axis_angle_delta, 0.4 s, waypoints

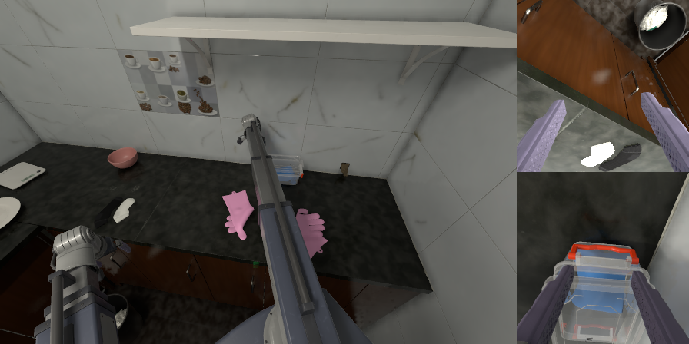R 707 -568 121, -19 -22 -96, 76 -65 0, 61. L 581 170 125, 34 0 -94, 0 100 0, 80. Camera 29 -49 817, 60 -43 -68, -58 -81 0

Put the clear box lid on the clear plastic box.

right position: 0.0 -0.1 -0.2; rotation: -0.05 0.14 0.99 0.3; gripper: 5.1
left position: 0.0 0.0 -0.2; rotation: 0.11 -0.99 -0.07 0.1
